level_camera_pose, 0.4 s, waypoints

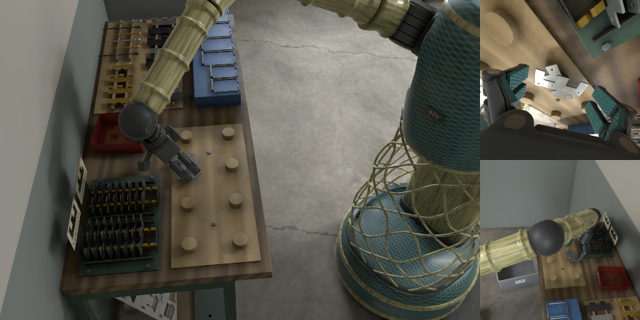R -173 983 878, 31 92 25, -64 0 77, 106. Camera 1038, -1 74 67, 100 1 0
R457746470531592525436500577106

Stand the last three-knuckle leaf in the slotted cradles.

R457753470531591526435500576106
